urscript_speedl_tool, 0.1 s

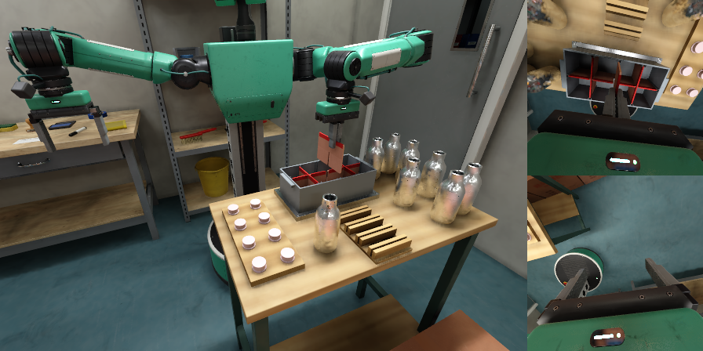R -469 209 584, 0 100 0, -96 0 -28, 110. L 196 274 686, 0 100 0, -93 0 -36, 2. Base. Camera 466, -2 48 88, 100 4 0

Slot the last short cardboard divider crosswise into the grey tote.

speedl(in_tool([0.000, 0.000, 0.000, 0.00, 0.00, 0.00]), a=5) # right
rq_move(0) # right
speedl(in_tool([0.000, 0.008, 0.044, 0.00, 0.00, 0.00]), a=5) # left
rq_move(255) # left
set_base([0.000, 0.000, 0.00])
